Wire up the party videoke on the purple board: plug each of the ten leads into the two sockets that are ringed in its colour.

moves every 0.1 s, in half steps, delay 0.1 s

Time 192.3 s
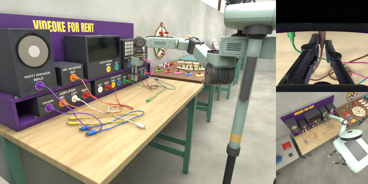C518 R494574565488599507552500585013e591521562

R493500503
R494500505
hold
hold
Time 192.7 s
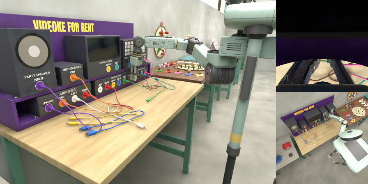C518 R493575566488599507552500585013e590521561

hold
R489500506503500503500
R482500510505500506500
R480500511503500507500
R482500510503500507500
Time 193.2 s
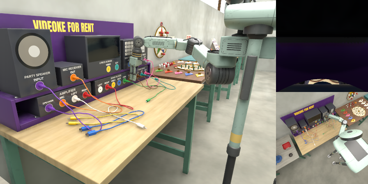C518 R491575567487599508552499585013e589522562

hold
hold
hold
R493498503501500504500e503492497
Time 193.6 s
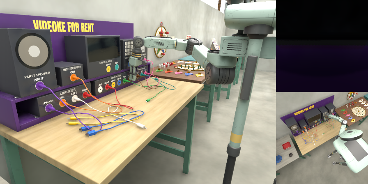C518 R491575567487599508552500585013e589522562

R502498499501500502500
hold
R502498499500500500500
R502498499
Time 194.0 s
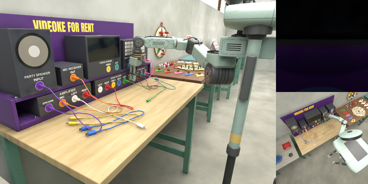C518 R491575567487599509552499585013e590520561

hold
R502498499500500500525
hold
hold
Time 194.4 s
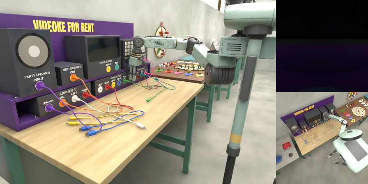C518 R491575566487599508552500585019e590520561

hold
hold
hold
R502496499
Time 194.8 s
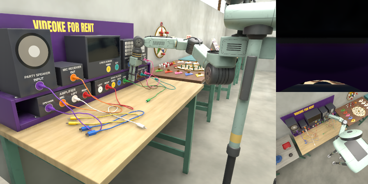C518 R492575567487599508552500585038e590520561

R509472485500498500500
R516446466500492500500
R525442439500472500500
R529454412500448500500e526484497
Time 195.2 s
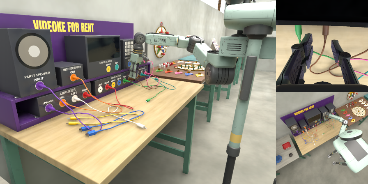C518 R495566559486599507544500590038e593517560

R531472402500434500500e526496500
R530484401499428498500e518508503
R531496402499424498500e508518506
R530500404499424498500e501520507
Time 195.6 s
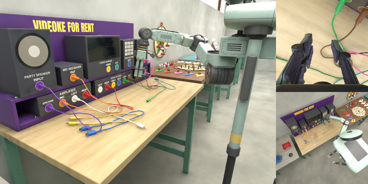C518 R501561539484599500494499600038e597518561

R529504402499422498500e492528509
R529508402497422500500e484530508
R530512404499424498500e475528507
R532516399499426498500e468528505
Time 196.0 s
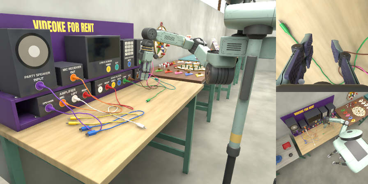C518 R507562521486599492448499585038e596522562

R529522402499432498500e461526503
R528526408499440498500e461524503
R522530428499460498500e464520501
R515534449499480498500e478516502
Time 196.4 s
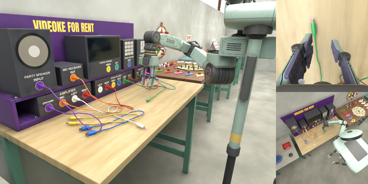C518 R513567501492599487415499552038e588527563

R507524474497494500500
hold
hold
hold
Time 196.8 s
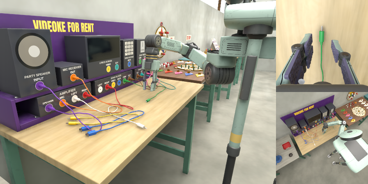C518 R514571496492599486412500547038e585529563

hold
R505524506500502500492
R509548514500504500500
R509560514500504500500
R506556511e518524506
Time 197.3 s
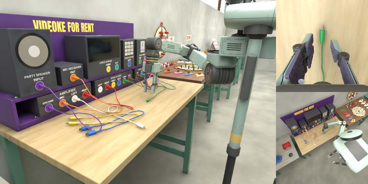C518 R516578498492599486413500549030e588534564

R504546505
R501532502
R503516500500502500500
hold
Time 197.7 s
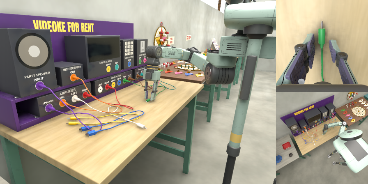C518 R516586498492599486413500549030e590537565

R500502500
hold
R500502500500500500470
hold
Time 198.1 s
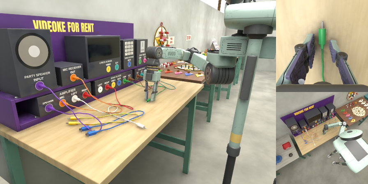C518 R516586498492599486414500550030e590537565

hold
hold
hold
hold
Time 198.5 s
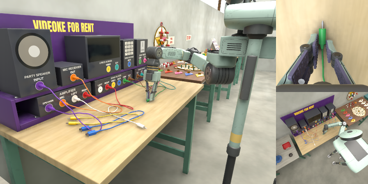C518 R517587498492599486414500550014e590537565

hold
hold
R498496501
R499466508
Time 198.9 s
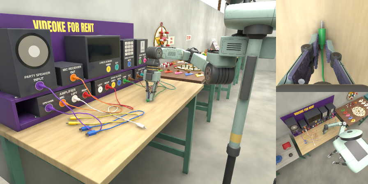C518 R517587498492599486414500550013e590537565

R501432520
R504410533500508500500e522458495
R505404547500518500500e533452493
R505410560502528499500e538454493
